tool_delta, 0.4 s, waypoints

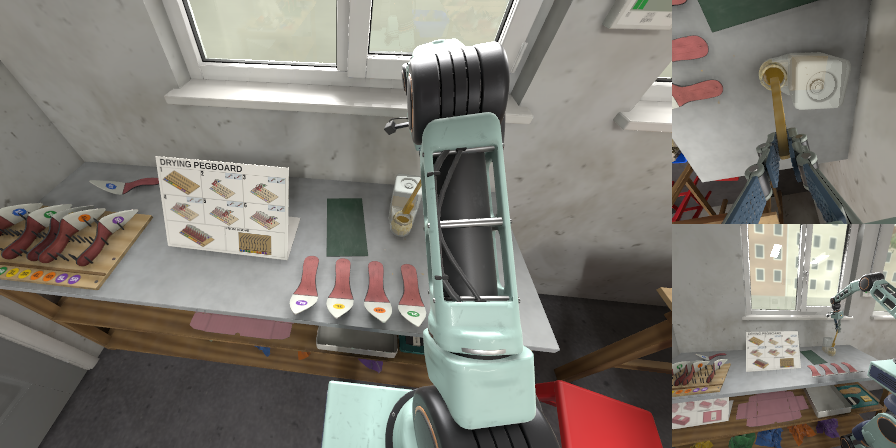R 265 505 636, 30 95 1, -1 -1 100, 13. Base. Head 6 49. Camera 763, 0 75 66, 100 0 0

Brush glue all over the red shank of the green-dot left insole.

R500500496500498500496 B500500500 E499500
